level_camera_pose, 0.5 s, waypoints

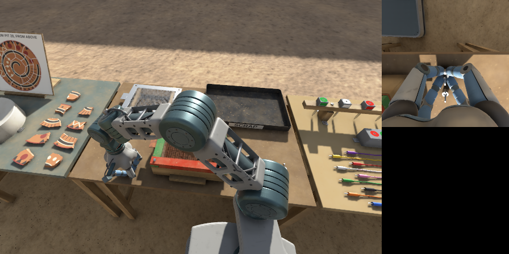R -245 673 342, 0 100 0, -62 0 79, 14, tips 0 -16 157, 15 0 157, 0 16 157, -17 0 157. Base. Head 9 50. Camera 691, 0 77 64, 100 0 0
R439668336500600500438500579014t500500500i500500500m500500500r500500500 B500500500 E500500

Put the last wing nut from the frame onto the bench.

R439669336500600500438500579031t500489500i513500500m500511500r488500500
